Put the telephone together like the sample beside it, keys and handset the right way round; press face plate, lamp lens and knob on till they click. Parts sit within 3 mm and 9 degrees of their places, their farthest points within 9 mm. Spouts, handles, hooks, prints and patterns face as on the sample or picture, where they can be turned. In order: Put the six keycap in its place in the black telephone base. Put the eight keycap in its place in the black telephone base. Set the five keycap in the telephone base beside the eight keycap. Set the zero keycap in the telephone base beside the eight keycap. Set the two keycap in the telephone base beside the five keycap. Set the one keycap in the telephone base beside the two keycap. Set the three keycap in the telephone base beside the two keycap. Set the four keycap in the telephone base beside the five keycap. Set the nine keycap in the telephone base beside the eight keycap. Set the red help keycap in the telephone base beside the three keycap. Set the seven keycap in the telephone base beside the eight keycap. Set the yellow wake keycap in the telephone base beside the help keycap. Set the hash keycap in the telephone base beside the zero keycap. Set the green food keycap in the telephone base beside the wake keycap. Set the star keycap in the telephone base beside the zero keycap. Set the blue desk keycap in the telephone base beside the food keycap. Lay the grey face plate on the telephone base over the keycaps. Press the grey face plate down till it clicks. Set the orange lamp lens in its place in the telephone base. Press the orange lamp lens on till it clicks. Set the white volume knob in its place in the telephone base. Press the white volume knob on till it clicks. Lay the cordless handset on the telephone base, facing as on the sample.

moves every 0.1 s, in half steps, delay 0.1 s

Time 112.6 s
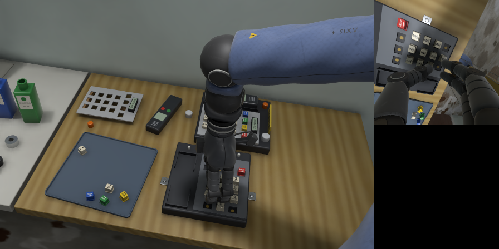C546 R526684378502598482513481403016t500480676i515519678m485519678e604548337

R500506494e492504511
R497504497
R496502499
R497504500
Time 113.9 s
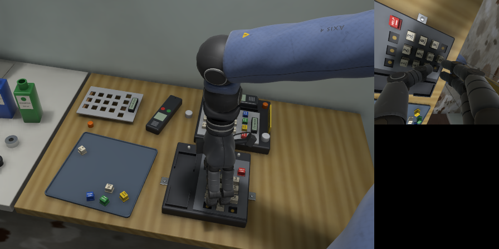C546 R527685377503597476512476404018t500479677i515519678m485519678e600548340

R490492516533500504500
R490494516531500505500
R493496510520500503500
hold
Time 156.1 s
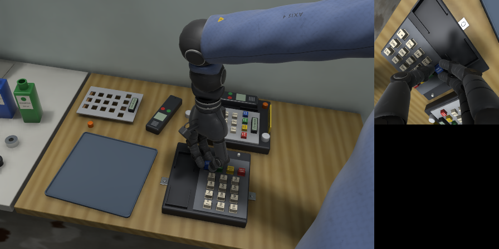C546 R525690403510599487442516580008t500484677i515515678m485515678e590553353

R497500500t500501500i500499500m500499500
R497500500t500499500i500501500m500501500
Rt500498500i500503500m500503500
Rt500497500i500504500m500504500
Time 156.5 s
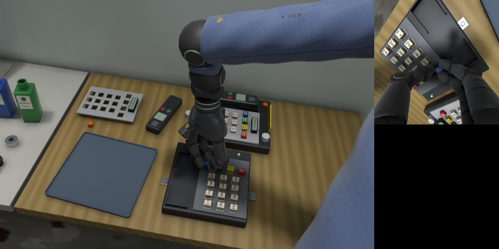C546 R525690404510599487442516580009t500483677i515515678m485515678e590554353

Rt500497500i500505500m500504500
hold
Ri500504500m500502500
hold
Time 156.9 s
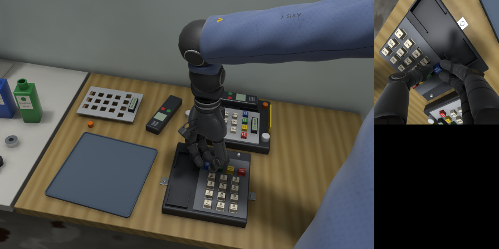C546 R524690404510599487442516580016t500480677i515518678m485518678e590554353

Ri500503501
R497496500
R497494500
R497490500
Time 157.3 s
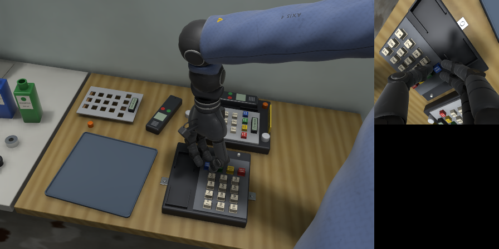C546 R524690404510599487442516580017t500480677i515520678m485519678e589554353

R496480499
R496474499t500496499i500504500m500504500
R497476500500498500500t500493499i500506499m500507500
R496480501500496500500i500505499
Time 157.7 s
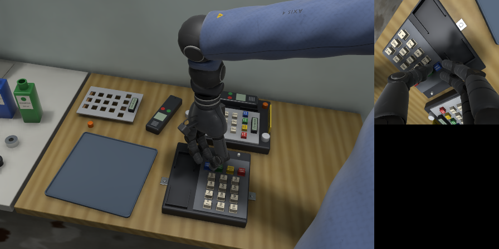C546 R524687404510599487442516580019t500479677i515522679m485520678e589552352

R492478506503486503500i500503500e497484492
R486476509506472506500
R479480513509456508500
R473488519510446513500
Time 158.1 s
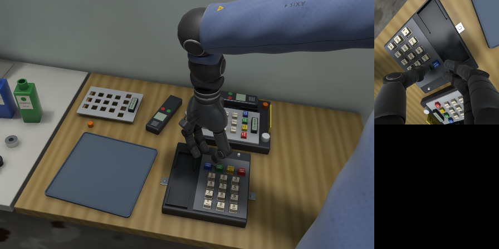C546 R523683405509599490433513573031t500473676i515527678m485526678e589548350

R473494519509446514500e513500490
R478498517507454513500e511500491
R483498511503468508500
R490498504501484504500
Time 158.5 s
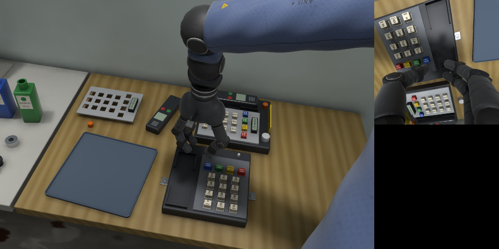C546 R518681410502600499410503543031t500473676i515527678m485526678e591547348

R494498500501494501500
hold
R499496499
hold
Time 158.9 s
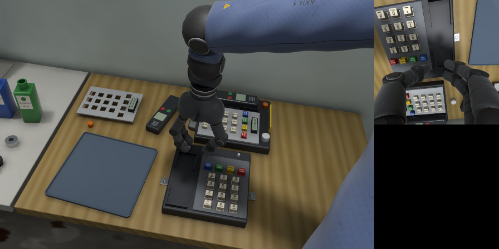C546 R517682411500600500407500536031t500473676i515527678m485526678e591547348

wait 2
R499494499
R499488499t500495500i500504500m500504500
R497482497t500487500i500512500m500513500
R497480497t500479500i500520500m500521500
